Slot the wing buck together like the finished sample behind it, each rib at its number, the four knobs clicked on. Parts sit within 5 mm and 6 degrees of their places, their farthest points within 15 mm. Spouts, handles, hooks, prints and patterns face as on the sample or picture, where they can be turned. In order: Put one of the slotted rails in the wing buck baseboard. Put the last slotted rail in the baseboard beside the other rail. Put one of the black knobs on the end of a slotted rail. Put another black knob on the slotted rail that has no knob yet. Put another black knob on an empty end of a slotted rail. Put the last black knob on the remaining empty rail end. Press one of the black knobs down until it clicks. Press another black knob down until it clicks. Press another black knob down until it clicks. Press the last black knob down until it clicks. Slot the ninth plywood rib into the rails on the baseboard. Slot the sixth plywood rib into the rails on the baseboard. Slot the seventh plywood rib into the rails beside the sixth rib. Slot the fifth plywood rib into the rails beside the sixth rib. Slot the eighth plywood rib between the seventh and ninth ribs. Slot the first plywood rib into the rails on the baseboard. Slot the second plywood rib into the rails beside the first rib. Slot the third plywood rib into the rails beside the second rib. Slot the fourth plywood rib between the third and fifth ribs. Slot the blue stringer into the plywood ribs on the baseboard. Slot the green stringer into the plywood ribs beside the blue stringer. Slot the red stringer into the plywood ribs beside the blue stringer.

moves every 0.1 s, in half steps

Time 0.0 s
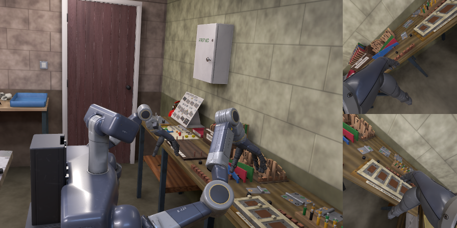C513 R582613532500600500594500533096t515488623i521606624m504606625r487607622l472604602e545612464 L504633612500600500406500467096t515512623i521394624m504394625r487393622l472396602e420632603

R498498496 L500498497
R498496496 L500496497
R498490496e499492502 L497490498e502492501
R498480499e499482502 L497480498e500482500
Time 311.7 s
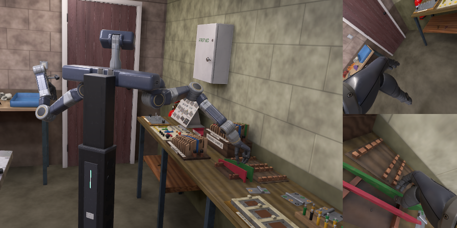C513 R614662681503600491594500533017t515530625i524563625m507563626r490541566l479539559e538568710 L303607767500600499490499401096t515512623i521394624m504394625r487393622l472396602e321615701

R500514497
hold
hold
Rt500505500i500495500m500495500
Rt500506500m500494500
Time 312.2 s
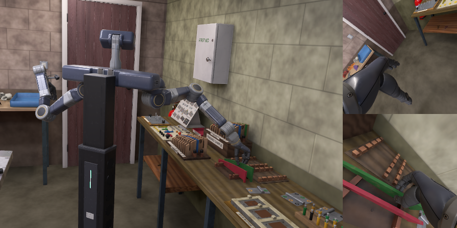C513 R614663680503600491594500533013t515533625i524560626m507560626r490541566l479539559e539569710 L303607767500600499490499401096t515512623i521394624m504394625r487393622l472396602e321615701

Rt500506500i500494500m500494500
Rt500506500i500494500m500494500
Rt500501500i500494500m500499500
Rt500505498i499498499m499497498
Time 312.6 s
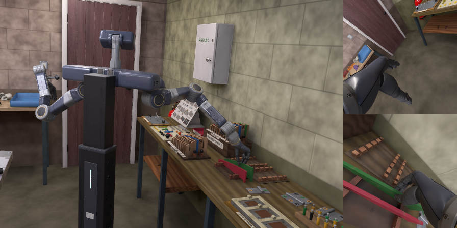C513 R614663680503600491594500533007t515534626i524555626m507556626r490541566l479539559e539569710 L303607767500600499490499401096t515512623i521394624m504394625r487393622l472396602e321615701

Rt501512496i499496498m499495497r500500498l500501499
Rt502518493i498494496m499493496r500500497l501500497
Rt502518494i498493497
Ri498492497m500492496r500500497l501500497
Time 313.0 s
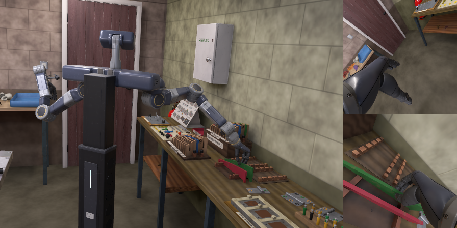C513 R614663680503600491594500533004t515537624i523556625m506556625r490541563l479539557e539569710 L303607767500600499490499401096t515512623i521394624m504394625r487393622l472396602e321615701

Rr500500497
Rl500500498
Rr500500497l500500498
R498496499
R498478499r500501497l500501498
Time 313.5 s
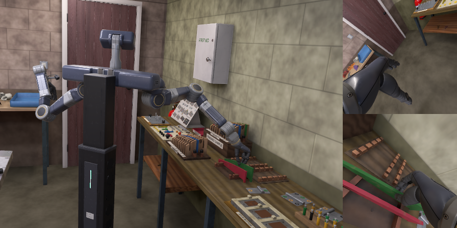C513 R614663680503600491594500533004t515537625i523556625m507556625r490540559l479539554e539569710 L303607767500600499490499401096t515512623i521394624m504394625r487393622l472396602e321615701

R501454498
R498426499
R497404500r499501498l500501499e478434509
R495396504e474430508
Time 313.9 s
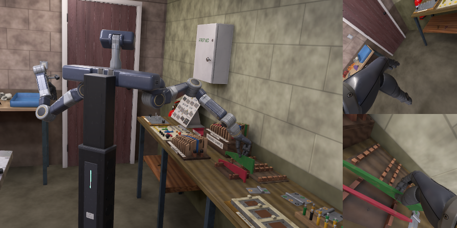C513 R614648681503600491594500533004t515537625i523556625m507556625r490541557l479540552e535559712 L303607767499600499490499401096t515512623i521394624m504394625r487393622l472396602e321615701

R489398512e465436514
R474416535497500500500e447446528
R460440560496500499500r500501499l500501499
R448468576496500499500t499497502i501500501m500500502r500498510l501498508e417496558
